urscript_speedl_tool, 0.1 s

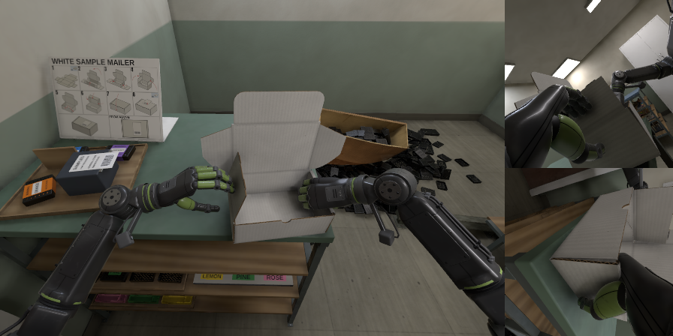R 168 487 403, -8 79 61, -99 -1 -12, 12, tips 16 33 125, 21 60 125, 4 60 125, -13 61 122, -28 63 109. L -72 401 339, 84 52 14, -52 85 -9, 59, tips 15 -10 124, 21 -85 126, 4 -83 125, -12 -84 122, -27 -86 109. Base. Head 1 42. Camera 1359, 0 67 74, 100 0 0

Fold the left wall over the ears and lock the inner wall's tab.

speedl(in_tool([0.000, 0.000, 0.000, 0.00, 0.00, 0.00]), a=5) # right
rq_move(255) # right
set_thumb([0.000, 0.000, 0.000]) # right
set_index([0.000, 0.000, 0.000]) # right
set_middle([0.000, 0.000, 0.000]) # right
set_ring([0.000, 0.000, 0.000]) # right
set_little([0.000, 0.000, 0.000]) # right
speedl(in_tool([-0.011, -0.015, 0.082, -0.26, 0.01, 0.01]), a=5) # left
rq_move(97) # left
set_thumb([0.000, 0.000, 0.000]) # left
set_index([0.000, 0.000, 0.000]) # left
set_middle([0.000, 0.000, 0.000]) # left
set_ring([0.000, 0.000, 0.000]) # left
set_little([0.000, 0.000, 0.000]) # left
set_base([0.000, 0.000, 0.00])
set_head([0.00, 0.00])
